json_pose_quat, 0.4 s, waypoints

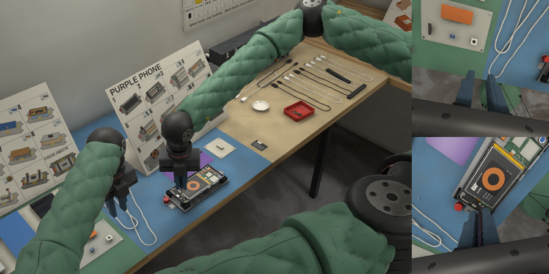R 647 239 77, 0 0 -100, -62 -78 0, 9. L 630 450 140, 0 0 -100, 7 -100 0, 20. Base. Camera -92 758 994, 59 -49 -64, -64 -77 0
{"right": {"position": [0.647, 0.239, 0.077], "rotation": [0.002, 0.944, -0.329, 0.002], "gripper": 0.009}, "left": {"position": [0.630, 0.450, 0.140], "rotation": [0.000, 0.999, 0.034, 0.000], "gripper": 0.020}, "base": [0.000, 0.000, 0.000]}

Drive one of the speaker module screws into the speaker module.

{"right": {"position": [0.648, 0.240, 0.075], "rotation": [0.000, 0.832, -0.555, -0.001], "gripper": 0.000}, "left": {"position": [0.630, 0.450, 0.141]}}
